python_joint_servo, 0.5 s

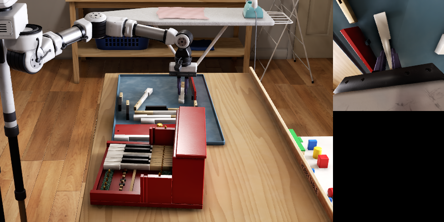R joints -55 98 100 73 79 83 -101, 826 207 25, 0 0 -100, -100 10 0, 15. Torso joints 601. Base. Camera 654 -1842 843, 5 91 -40, 100 -5 1
arm.servo_j([-0.964, 1.716, 1.751, 1.272, 1.376, 1.440, -1.754])
arm.gripper.move(0.015)
torso.move(0.601)
base.move(0.000, 0.000, 0.000)

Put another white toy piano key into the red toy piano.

arm.servo_j([-0.967, 1.736, 1.738, 1.277, 1.362, 1.458, -1.756])
arm.gripper.move(0.009)
